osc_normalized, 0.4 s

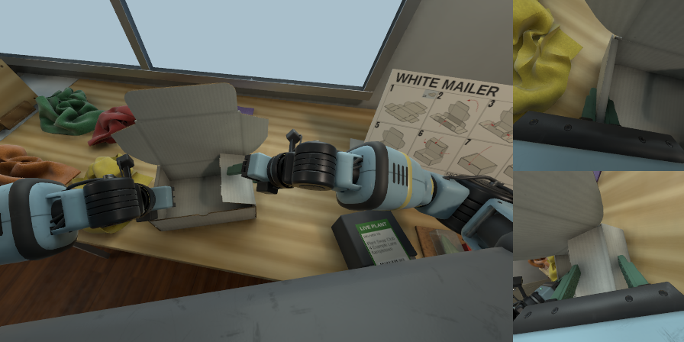R 479 -22 867, 48 55 -69, 0 -78 -63, 69. L 477 200 803, 49 0 -87, 0 -100 0, 9. Base. Camera 191 -12 1283, 58 -8 -81, -14 -99 0

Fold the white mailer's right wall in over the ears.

[0.003, -0.003, -0.218, -0.705, -0.002, -0.002, 0.34, 0.000, 0.000, 0.000, 0.000, 0.000, 0.000, 1.00, 0.000, 0.000, 0.000]
